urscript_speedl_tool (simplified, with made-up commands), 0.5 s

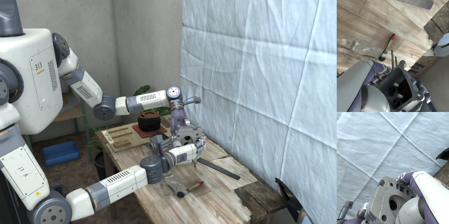R 72 536 910, 12 0 99, 99 0 -12, 96, tips 13 -6 124, 20 108 122, 4 103 126, -15 108 121, -28 105 102. L 78 551 958, 19 -8 -98, 0 -100 8, 72, tips 15 -10 124, 22 -103 125, 4 -92 125, -12 -89 122, -27 -92 108. Base. Camera 764, 0 42 91, 100 0 0

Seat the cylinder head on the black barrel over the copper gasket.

right: speedl(in_tool([-0.001, -0.001, 0.001, 0.00, 0.00, 0.00]), a=5)
right: rq_move(0)
right: set_thumb([-0.003, -0.043, -0.019])
right: set_index([0.002, 0.024, -0.014])
right: set_middle([0.000, 0.030, -0.014])
right: set_ring([0.004, 0.027, -0.018])
right: set_little([-0.001, 0.018, -0.012])
left: speedl(in_tool([0.000, 0.000, 0.000, 0.00, 0.00, 0.00]), a=5)
left: rq_move(105)
left: set_thumb([0.001, -0.010, -0.004])
left: set_index([-0.001, 0.009, 0.000])
left: set_middle([0.001, 0.008, 0.000])
left: set_ring([0.000, 0.004, 0.000])
left: set_little([0.000, 0.000, 0.000])
set_base([0.000, 0.000, 0.000])
